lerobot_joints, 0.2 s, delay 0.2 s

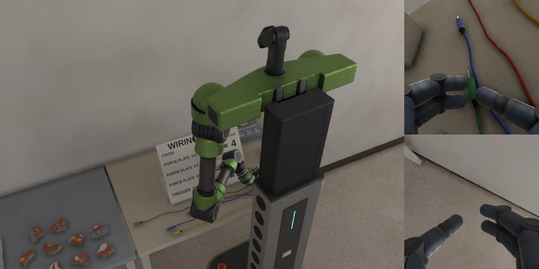R joints 47 40 41 10 -101 13, 511 -653 5, 22 -22 -95, 44 -85 30, 21, tips 0 -20 146, 12 19 147, -12 19 147. L joints -51 -20 112 37 -95 6, 190 -113 18, 4 -73 -68, -83 36 -43, 8, tips 0 12 127, 12 -12 129, -12 -12 129. Torso joints 631. Base. Camera -890 757 1487, 68 -35 -65, -48 -88 -3
{"right_j1.pos": 47.0, "right_j2.pos": 40.3, "right_j3.pos": 40.6, "right_j4.pos": 10.1, "right_j5.pos": -101.5, "right_j6.pos": 13.2, "right_grip.pos": 17, "right_thumb_x.pos": 0.0, "right_thumb_y.pos": -19.7, "right_thumb_z.pos": 145.6, "right_index_x.pos": 11.5, "right_index_y.pos": 18.9, "right_index_z.pos": 146.9, "right_middle_x.pos": -11.5, "right_middle_y.pos": 18.9, "right_middle_z.pos": 146.9, "left_j1.pos": -50.8, "left_j2.pos": -19.9, "left_j3.pos": 111.8, "left_j4.pos": 36.8, "left_j5.pos": -95.1, "left_j6.pos": 6.4, "left_grip.pos": 6, "left_thumb_x.pos": 0.0, "left_thumb_y.pos": 12.5, "left_thumb_z.pos": 127.2, "left_index_x.pos": 11.5, "left_index_y.pos": -12.4, "left_index_z.pos": 129.2, "left_middle_x.pos": -11.5, "left_middle_y.pos": -12.4, "left_middle_z.pos": 129.2, "t1.pos": 630.7, "forward.pos": 0.0, "left.pos": 0.0, "turn_left.pos": 0.0}

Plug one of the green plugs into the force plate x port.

{"right_j1.pos": 47.0, "right_j2.pos": 40.3, "right_j3.pos": 40.5, "right_j4.pos": 10.1, "right_j5.pos": -101.4, "right_j6.pos": 13.2, "right_grip.pos": 18, "right_thumb_x.pos": 0.0, "right_thumb_y.pos": -20.6, "right_thumb_z.pos": 145.8, "right_index_x.pos": 11.5, "right_index_y.pos": 19.3, "right_index_z.pos": 147.0, "right_middle_x.pos": -11.5, "right_middle_y.pos": 19.3, "right_middle_z.pos": 147.0, "left_j1.pos": -50.7, "left_j2.pos": -19.6, "left_j3.pos": 110.6, "left_j4.pos": 36.8, "left_j5.pos": -94.5, "left_j6.pos": 5.6, "left_grip.pos": 10, "left_thumb_x.pos": 0.0, "left_thumb_y.pos": 15.1, "left_thumb_z.pos": 129.2, "left_index_x.pos": 11.5, "left_index_y.pos": -14.0, "left_index_z.pos": 130.5, "left_middle_x.pos": -11.5, "left_middle_y.pos": -14.0, "left_middle_z.pos": 130.5, "t1.pos": 630.7, "forward.pos": -0.2, "left.pos": 0.0, "turn_left.pos": 0.0}
